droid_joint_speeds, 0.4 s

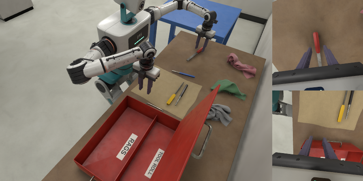R joints 131 57 -107 118 117 -96 -32, 363 -247 148, 0 0 -100, 100 2 0, 40. L joints 102 76 -96 103 94 -95 -72, 419 422 39, 0 1 -100, 99 -16 0, 47. Torso joints 287. Base. Camera 704 -803 904, -38 53 -76, 81 59 1

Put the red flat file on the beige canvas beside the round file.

[0.00, 0.00, 0.00, 0.00, 0.00, 0.00, 0.00, 0.69, -0.10, 0.02, -0.04, 0.03, -0.06, 0.13, 0.00, 0.66, 0.000, 0.000, 0.000, 0.000]
